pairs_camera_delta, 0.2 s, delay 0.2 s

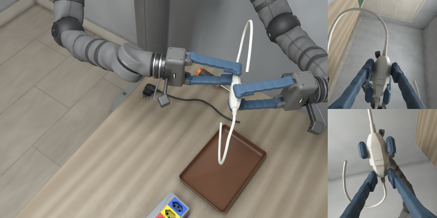R 166 -83 692, 99 12 -8, 0 50 86, 25. L 169 -25 658, -99 11 -7, 0 -51 -86, 41. Camera 819, 2 -55 -84

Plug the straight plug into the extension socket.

R: position x=-3 y=+12 z=-8 rotation rx=-0.3 ry=+0.2 rz=+0.4 grip=-25 | L: position x=+0 y=-2 z=+1 rotation rx=+0.0 ry=+0.1 rz=+0.3 grip=-10
